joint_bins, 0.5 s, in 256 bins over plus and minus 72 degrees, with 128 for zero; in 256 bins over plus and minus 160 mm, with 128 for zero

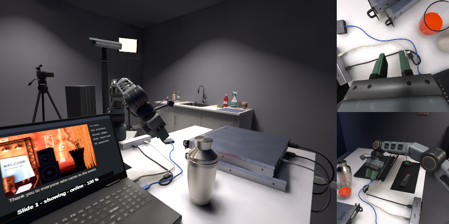R joints 67 44 56 35 86 81, 383 -481 1083, 51 28 -81, 47 -88 -1, 30. Torso joints 493. Camera 382 -1117 1293, 4 98 -18, 100 -3 3

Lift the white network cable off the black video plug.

128 158 93 124 129 119 82 128
